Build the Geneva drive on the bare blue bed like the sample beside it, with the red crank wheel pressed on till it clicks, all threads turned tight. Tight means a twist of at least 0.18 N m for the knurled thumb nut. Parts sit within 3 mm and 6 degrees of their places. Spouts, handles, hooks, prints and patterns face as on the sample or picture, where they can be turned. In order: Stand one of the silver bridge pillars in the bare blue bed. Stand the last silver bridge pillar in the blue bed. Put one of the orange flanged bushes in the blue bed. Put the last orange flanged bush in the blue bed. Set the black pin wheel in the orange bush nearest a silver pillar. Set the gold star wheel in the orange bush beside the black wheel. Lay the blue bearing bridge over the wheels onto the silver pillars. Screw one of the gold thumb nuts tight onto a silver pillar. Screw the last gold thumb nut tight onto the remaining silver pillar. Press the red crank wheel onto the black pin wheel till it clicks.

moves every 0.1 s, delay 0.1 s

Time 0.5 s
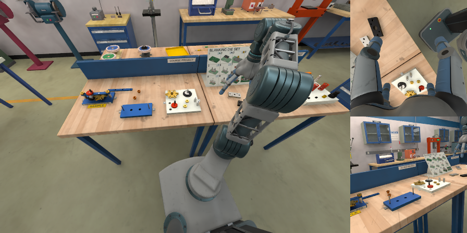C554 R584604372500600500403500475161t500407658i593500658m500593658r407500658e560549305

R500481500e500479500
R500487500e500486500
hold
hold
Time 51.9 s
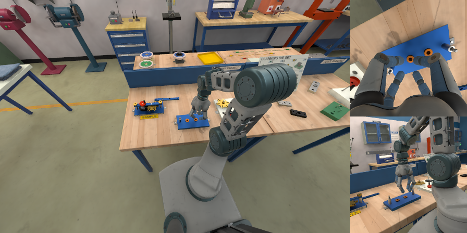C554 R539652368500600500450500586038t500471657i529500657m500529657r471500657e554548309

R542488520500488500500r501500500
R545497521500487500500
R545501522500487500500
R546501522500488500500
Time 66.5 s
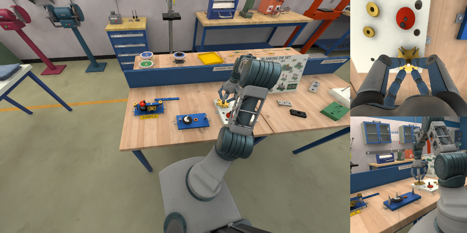C554 R592653403499600500422500562026t500477658i523500657m500523658r477500657e573561339

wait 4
Rt500491500i509500500m500509500r491500500
Rt500479500i521500500m500521500r479500500
Rt500472500i532500500m500532500r468500500
Rt500473500i529500500m500529500r471500500
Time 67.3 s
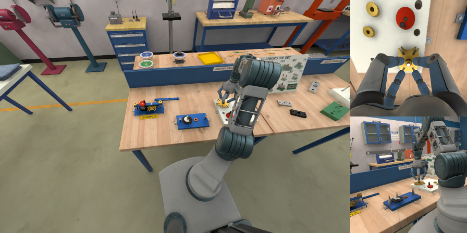C554 R592653403500600500421500562043t500468658i530500657m500530658r470500658e573561339

hold
hold
Rr497500500
Ri501500500
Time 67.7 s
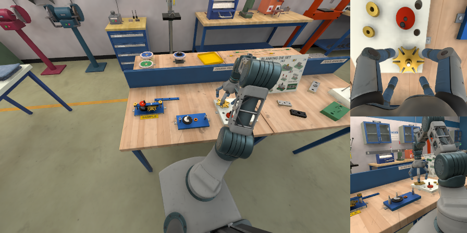C554 R592653403500600500421500562097t500442658i558500658m500558658r442500658e573561339

R500502500
R500506500
R500511499
R500515499
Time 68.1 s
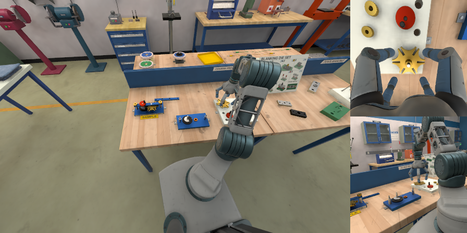C554 R592655403500600500421500562098t500442658i559500658m500559658r441500658e573562340

R500516500
R500512500
R500508500
R500504500
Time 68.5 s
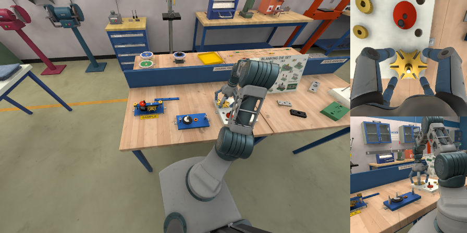C554 R592661403499600500421500562098t500442658i559500658m500559658r441500658e573563341

R500502500
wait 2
R500500500t500503500i496500500m500497500r503500500
Rt500505500i495500500m500495500r505500500
Ri495500500
Rt500500499i500500499m500495500r505500500
Rt500508498i488500498m500488498r512500498
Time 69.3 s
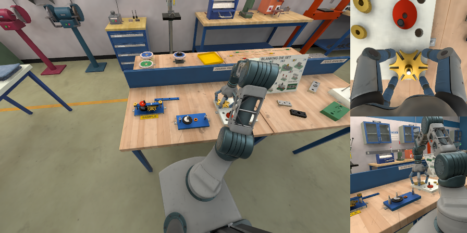C554 R592662403500600500421500562093t500444658i556500658m500556658r444500658e573564342

Rt500519496i471500494m500472494r528500494
Rt500528493i458500487m500459487r541500487
Rt500529492i457500486m500457485r543500485
Rt500527493i461500486m500457485r543500485
Rt500526492i461500485m500461485r539500485
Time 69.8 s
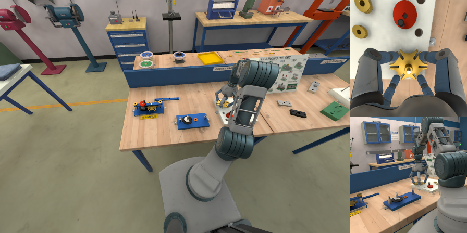C554 R592661403500600500421500562074t500454656i546500656m500546656r453500656e574563342

hold
R500503500
R500499500
R500493500
R498480499
R496466498e497490486
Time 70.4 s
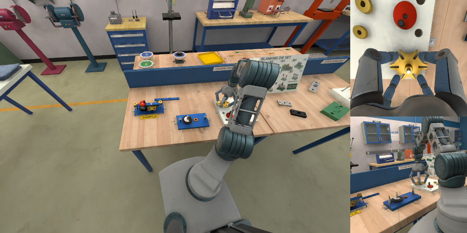C554 R592660403499600500421500562074t500454656i546500656m500546657r454500656e573563341

R486465491
R474470482
R463481476
R459492473
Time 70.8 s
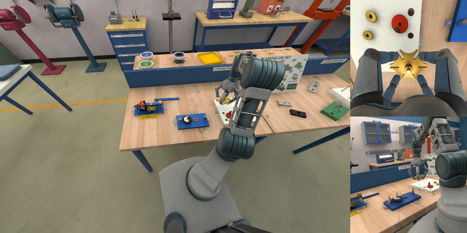C554 R586647399500600500422500562073t500454656i546500656m500546657r454500656e570557333

R458498472
R458499472
R457499472
R457499472
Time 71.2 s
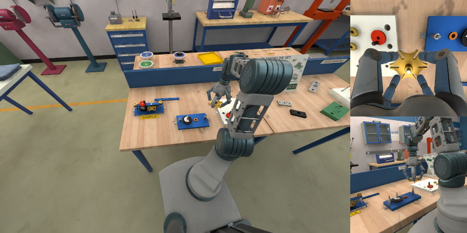C554 R568645387500600500422500562073t500454656i546500656m500546657r454500656e562551321

R458499472
R458499472
R459502473
R461505475
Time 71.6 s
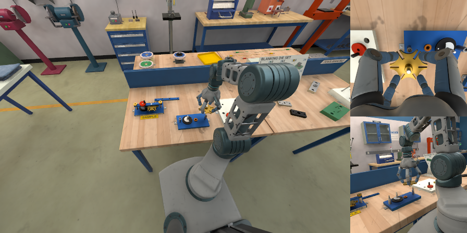C554 R550645375500600500422500562073t500454656i546500656m500546657r454500656e557548311

R471511481
R482516487
R491515494
R497511498500500500500
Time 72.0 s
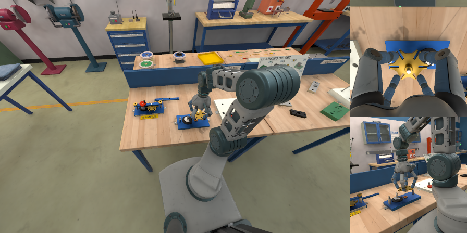C554 R537650367500600500422500562073t500454656i546500656m500546657r454500656e555548307

R499506499
R500503500
hold
hold
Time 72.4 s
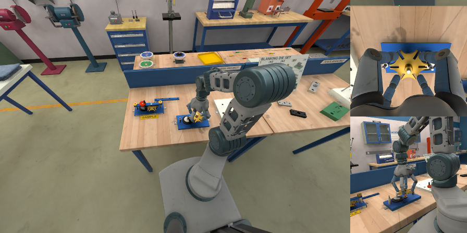C554 R536654366500600500422500562073t500454656i546500656m500546657r454500656e554548309

R500499500
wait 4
R500500500
R500502500
R500504500500501500500
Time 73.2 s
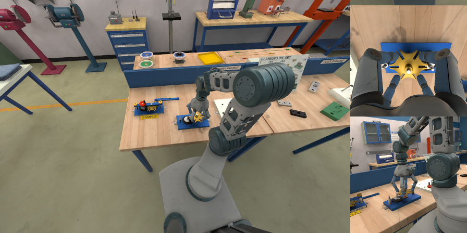C554 R536654366500600500422500562073t500454656i546500656m500546657r454500656e554548309

R500504500
R500504500
R500504499
R500504499
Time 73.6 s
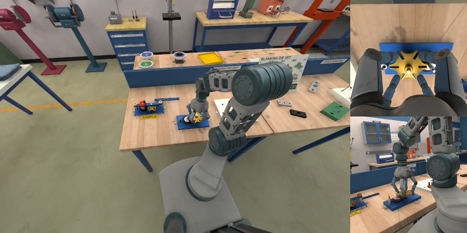C554 R536656366500600500422500563073t500454656i546500656m500546657r454500656e553548311

R500504500
R500504500
R500504500
R500504500
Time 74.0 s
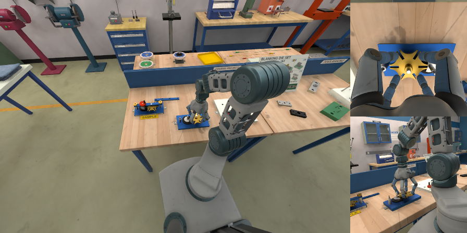C554 R536659366500600500422500563073t500454656i546500656m500546657r454500656e553548312

R500504500
R500503500
hold
hold
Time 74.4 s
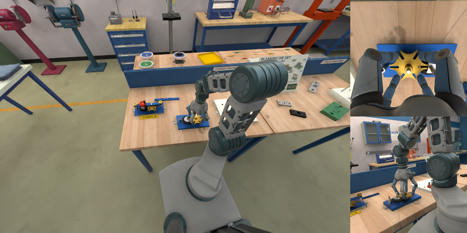C554 R536660367500600500422500563073t500454656i546500656m500546657r454500656e552548314

R500504500t500525493i463500486m500463486r537500486
R500503500t500515497i476500493m500476493r524500493e503501503
Rt500500501i496500500m500496500r504500500
R500501500t500493502i507500501m500507501r494500501
R500496499t500492502i508500501m500508501r492500501
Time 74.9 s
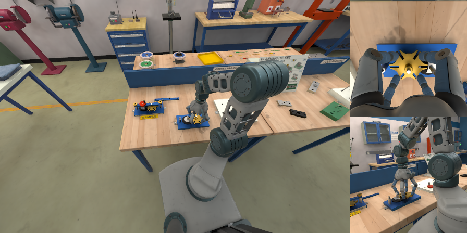C554 R536660367500600500422500563074t500453656i547500657m500546657r453500657e553549314

R500490499t500492501i508500501m500509501r492500501
R499478501t500496500i504500500m500505500r495500500
R497468503500501500500t500500499i501500500m500501500r499500500
R492470508500506500500t500502500i499500500r501500500
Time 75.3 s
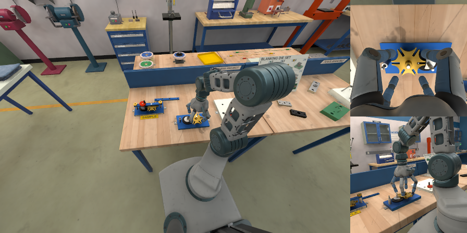C554 R536653367500600500422500563091t500445658i554500657m500555658r445500658e554548310

R487479513499511500500m500499500
R483490518499515500500
R482498521500517500500
R481502521500518500500
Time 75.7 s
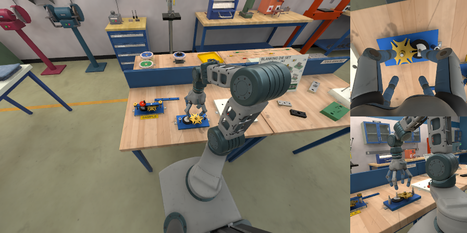C554 R530645373500600500434500575088t500447658i553500657m500554658r446500658e552548310

R481505520500518500500
R481506520500518500500
R481506521501518500500
R481505521501518500500
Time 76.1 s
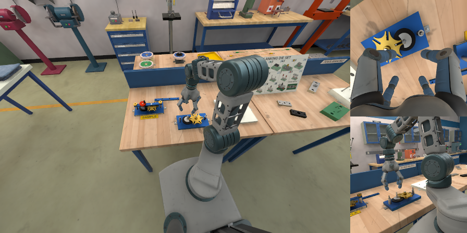C554 R522647382500600499457501590088t500447658i553500657m500554658r446500658e545549320

R481505520500518500500
R481506520500518500500
R481506521501518500500
R481505520501518500500
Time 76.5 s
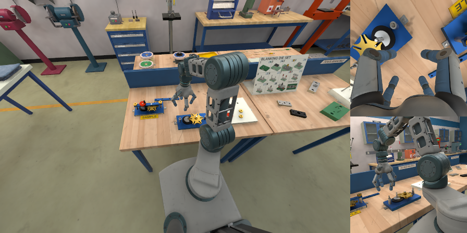C554 R514650390500600499483501599088t500447658i553500657m500554658r446500658e538551330

R481505520501518500500
R481506520501518500500
R481506521500518500500
R481506520500517500500
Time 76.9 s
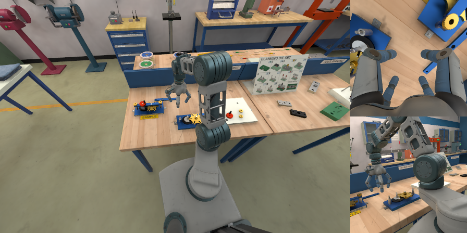C554 R506652399500600499511500599088t500447658i553500657m500554658r446500658e530555338

R481506520501517500500
R481505520501518500500
R481505520501518500500
R481506521501518500500
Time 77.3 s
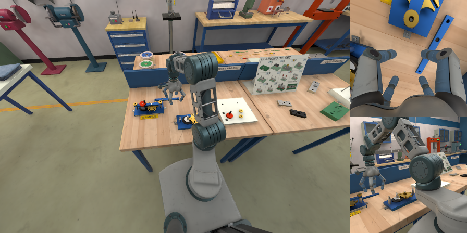C554 R497655408500600499537500593088t500447658i553500657m500554658r446500658e523559347

R481506520501518500500
R482505519500517500500
R484504517500515501500
R488503514501510501500
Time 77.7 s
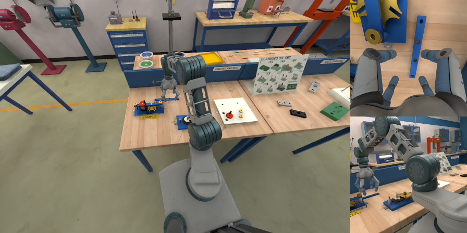C554 R489657417501600499560500580088t500447658i553500657m500554658r446500658e515565354

R492502509501505500500
R495501505
R497501503
hold
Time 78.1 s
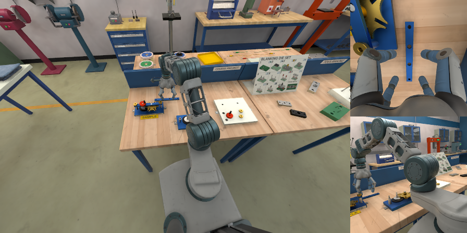C554 R486658420500600500566500576088t500447658i553500657m500554658r446500658e512569357

hold
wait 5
Rt500512500i488500500m500488500r512500500
hold
Rt500513500i488500500m500488500r512500500
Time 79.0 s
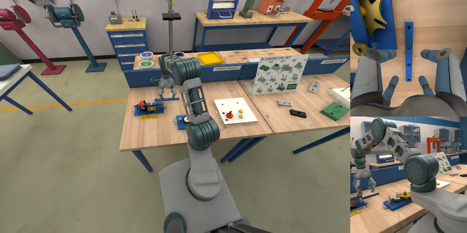C554 R486658420500600500565500576084t500449658i551500658m500552658r448500658e512569357

Rt500513500i487500500m500487500r513500500
Rt500506500i489500500m500488500r511500500
Rt500506500i495500500m500494500r506500500
Rt500503499i498500499m500498499r502500499
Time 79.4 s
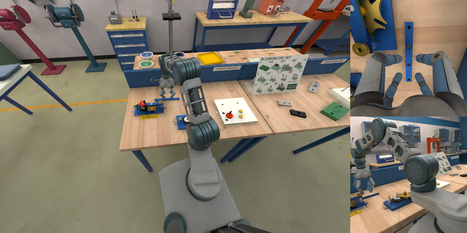C554 R486658420500600500565500576051t500466658i536500658m500536658r464500658e512569357

Rt500508498i492500497m500492497r508500497
Rt500501500i499500500m500499500r501500500
Rt500504499i493500498m500492498r508500498
R500501500t500497501i502500501m500502501r498500501
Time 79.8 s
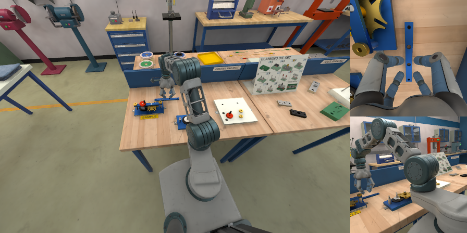C554 R486658420500600500565500576041t500471657i530500656m500530657r470500656e512569357

R501503500
R501505501
R501507501
R500509500
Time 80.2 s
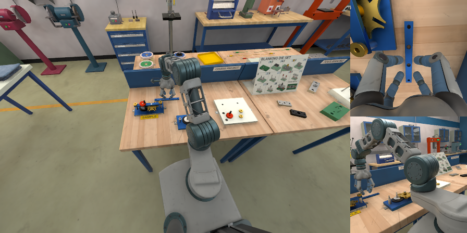C554 R486659421500600500565500576044t500469658i531500657m500531657r469500657e512569358

R500512499
R500513500
R500512500
R500509500
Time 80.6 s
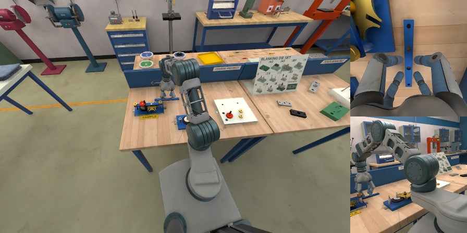C554 R486664420500600500565500576044t500468658i532500657m500532657r469500657e511571359

R500507500
R500505500
R500503500
hold
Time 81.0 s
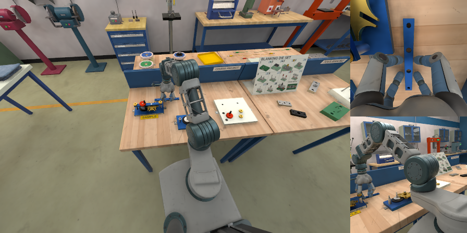C554 R486667420500600500565500576044t500468658i532500657m500532657r469500657e511572360

hold
R500500500
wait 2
Rt500505500i496500501m500496501r504500501
hold
Rt500506500i496500500m500495500r505500500
Rt500506500i494500500m500494500r506500500
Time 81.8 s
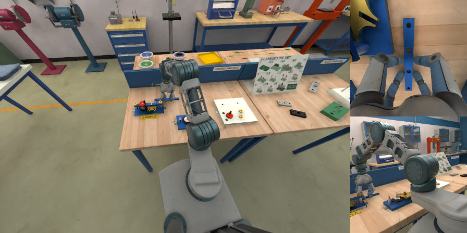C554 R486668420500600500565500576038t500472658i529500658m500529658r471500658e511572360

Rt500501500i494500500m500494500r506500500
Rt500502499i498500499m500498499r502500499
Rt500511495i485500493m500484493r515500493
Rt500520490i472500484m500471484r528500484
Rt500526486i464500478m500463477r536500478
Rt500523487i466500479m500465478r533500479
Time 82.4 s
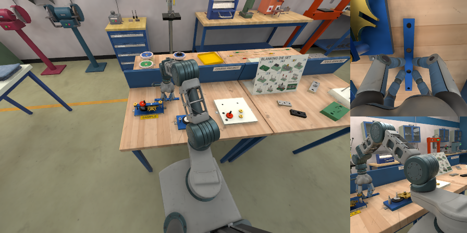C554 R486668420500600500565500576029t500477657i524500657m500524657r477500657e511572360

Rt500518491i473500485m500472484r527500485
Rt500515492m500475485r524500486
Rt500516492m500474485r525500485
Rt500517491i474500484m500473484r526500484
Ri473500484m500472483r527500484
R501499500t500518490i472500483m500471482r528500483
R501493500t500519490i471500482m500470481r529500482
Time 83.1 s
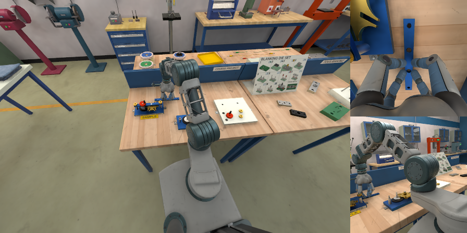C554 R486667421500600500565500576023t500480655i522500656m500522656r479500656e511572360

R500481500t500519489i470500481m500469480r530500481
R500467499
R503457496e509486488
R510454489e514482482
